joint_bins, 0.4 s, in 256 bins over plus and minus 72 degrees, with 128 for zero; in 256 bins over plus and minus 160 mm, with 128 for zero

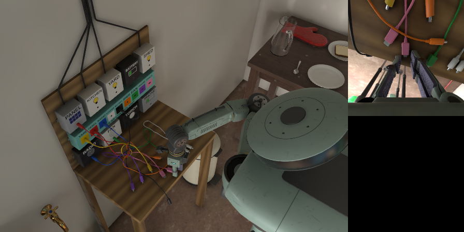R joints 77 94 -82 144 98 -91 -131, 514 -21 18, 1 0 -100, 33 -95 0, 24. Torso joints 604. Base. Camera 81 568 1250, 39 -51 -77, -80 -60 0

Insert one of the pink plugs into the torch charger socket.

121 131 126 119 133 126 127 51 128 128 128 128
